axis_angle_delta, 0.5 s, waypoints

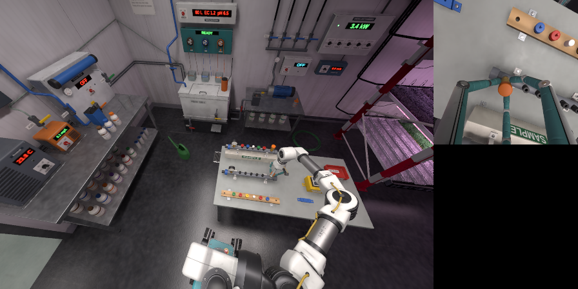R 643 -249 93, 0 0 -100, -4 100 0, 29, tips 0 -19 199, 19 6 199, -19 13 199. Base. Camera 51 11 1122, 58 18 -80, 30 -96 -1

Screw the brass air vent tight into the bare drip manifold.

position: 0.0 0.2 0.1; rotation: 0.01 0.01 1.00 11.5; gripper: 4.1; thumb: 0.0 -0.7 0.0; index: 0.5 0.7 0.0; middle: -0.3 0.0 0.0
base: 0.0 0.0 0.0
